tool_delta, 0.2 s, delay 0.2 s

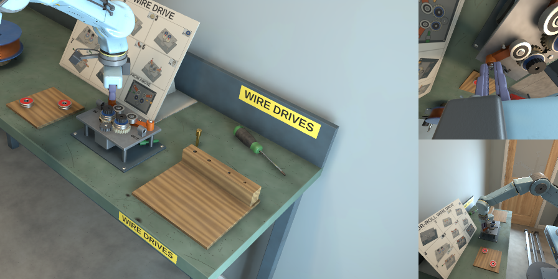R -166 618 1008, 0 100 -1, 18 -1 -98, 9. Base. Camera 707, 8 59 81, 99 -14 0

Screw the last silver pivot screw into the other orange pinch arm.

R503503502499500604491 B500500500
